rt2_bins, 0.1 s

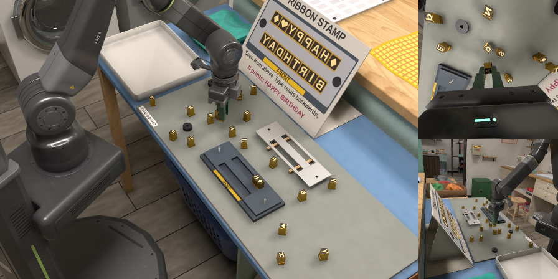R 431 -279 70, 0 0 -100, 99 16 0, 15. Base. Camera -471 -849 1072, 57 39 -72, 56 -83 -1

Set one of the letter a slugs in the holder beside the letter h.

0 125 124 132 128 128 144 255 128 128 128
